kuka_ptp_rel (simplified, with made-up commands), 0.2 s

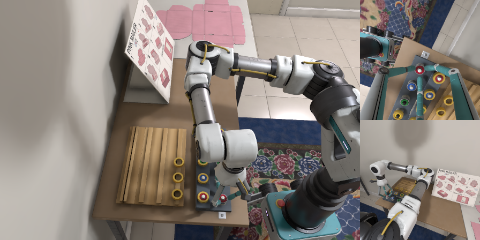R joints 110 21 -86 108 -84 94 -76, 450 47 43, 0 0 -100, 96 -28 0, 29, tips 0 -21 199, 18 11 199, -18 11 199. Torso joints 163. Camera 651 394 907, -10 -61 -79, -99 14 2

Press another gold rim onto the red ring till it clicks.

PTP_REL {A1 0.69, A2 0.17, A3 0.63, A4 -0.73, A5 0.83, A6 0.72, A7 -0.78}
GRIP(43.2)
SET_thumb({thumb_x 0.0, thumb_y -8.3, thumb_z -0.6})
SET_index({index_x 7.3, index_y 3.7, index_z -0.5})
SET_middle({middle_x -7.6, middle_y 4.7, middle_z -0.5})
